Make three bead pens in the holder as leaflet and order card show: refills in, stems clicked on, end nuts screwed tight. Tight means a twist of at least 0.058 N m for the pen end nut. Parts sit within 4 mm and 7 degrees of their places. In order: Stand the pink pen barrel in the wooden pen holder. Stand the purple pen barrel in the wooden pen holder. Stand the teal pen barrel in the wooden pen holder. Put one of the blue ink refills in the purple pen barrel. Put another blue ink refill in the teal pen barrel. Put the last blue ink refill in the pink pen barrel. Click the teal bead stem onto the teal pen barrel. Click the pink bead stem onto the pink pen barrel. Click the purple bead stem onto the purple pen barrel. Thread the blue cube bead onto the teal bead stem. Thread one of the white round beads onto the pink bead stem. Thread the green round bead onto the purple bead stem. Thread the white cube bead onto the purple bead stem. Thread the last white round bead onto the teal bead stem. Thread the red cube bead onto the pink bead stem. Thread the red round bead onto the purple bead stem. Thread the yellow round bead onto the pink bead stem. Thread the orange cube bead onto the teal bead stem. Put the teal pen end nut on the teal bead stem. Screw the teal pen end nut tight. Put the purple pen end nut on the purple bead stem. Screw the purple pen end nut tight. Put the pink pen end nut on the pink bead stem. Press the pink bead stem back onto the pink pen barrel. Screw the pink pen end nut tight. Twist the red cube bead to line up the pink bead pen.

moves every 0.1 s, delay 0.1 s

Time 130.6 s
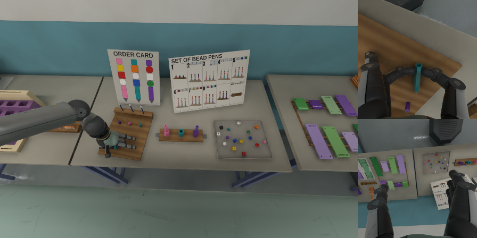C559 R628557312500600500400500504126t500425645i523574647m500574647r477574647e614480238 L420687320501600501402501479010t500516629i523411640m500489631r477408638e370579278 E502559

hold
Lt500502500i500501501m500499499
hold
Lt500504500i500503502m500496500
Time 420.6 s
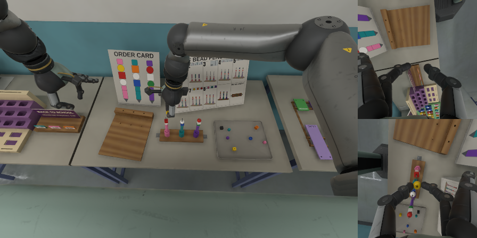C559 R487635340483598495479501598014t500483645i523595636m500515647r477595636e569547320 L410608332500600500467500406027t500523644i523400631m500478646r477398629e368524275 E502559

hold
hold
hold
hold
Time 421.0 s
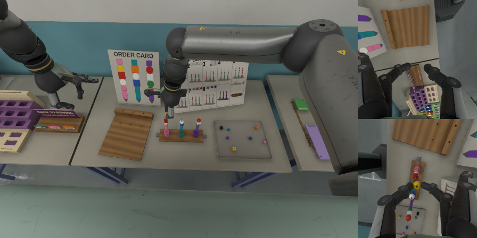C559 R486637340483598495478501598014t500483645i523593637m500515647r477593637e567549321 L409608332500600500467500406027t500523644i523400631m500478646r477398629e367524275 E502559

hold
R502500499
R503500498
hold
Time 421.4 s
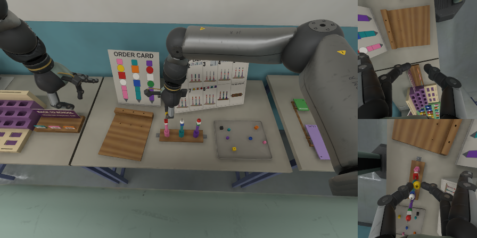C559 R486637340483598495478501598014t500483645i523593637m500515647r477593637e568549321 L409608332500600500467500406027t500523644i523400631m500478646r477398629e367524275 E502559

hold
R501499499500500499500
hold
hold
